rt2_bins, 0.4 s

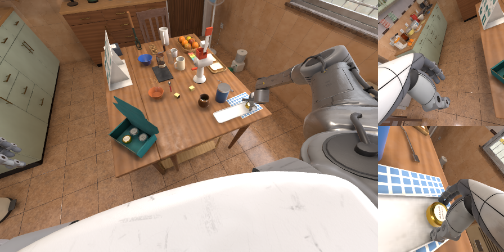R 613 -625 22, -2 -15 -99, 85 -52 7, 71, tips 12 8 134, 25 94 135, 7 95 135, -11 43 71. L 361 439 387, 0 -1 -100, -77 -64 0, 43, tips 14 -21 134, 25 -80 135, 7 -80 135, -11 -81 132. Base. Head -15 58. Camera 121 -18 746, 51 -14 -85, -26 -97 0

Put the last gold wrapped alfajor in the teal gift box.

0 128 128 128 128 128 128 113 129 135 128 128 121 128 127 122 128 128 128 128 128 128 128 128 128 128 149 128 128 128 128 128 128 128 128 128 128 128 128 128 128 128 128 128
